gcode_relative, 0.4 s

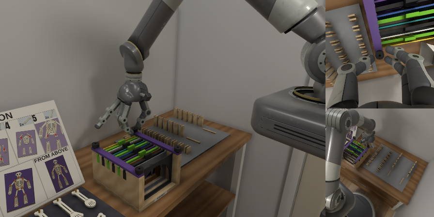R 593 222 151, 0 3 -100, 10 99 3, 25, tips 0 -26 176, 30 23 178, 0 23 178, -30 125 157. Base. Camera -159 740 559, 70 -62 -35, -65 -76 4

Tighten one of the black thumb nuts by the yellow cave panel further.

G91 G1 X0.4 Y1.1 Z-0.2 A0.0 B0.0 C0.0 S12.2
M100 (thumb) 0.0 8.4 0.1
M100 (index) 0.0 -7.9 0.1
M100 (middle) 0.0 -7.7 0.0
